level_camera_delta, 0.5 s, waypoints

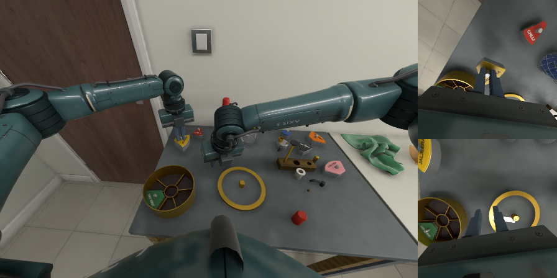R 30 385 308, -6 96 27, 97 -1 25, 25. L -111 375 426, 0 100 0, 93 0 36, 10. Base. Camera 1206, 0 67 74, 100 0 0

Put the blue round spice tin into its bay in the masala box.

R648499600504531501500 L515497383500433500490 B500500500
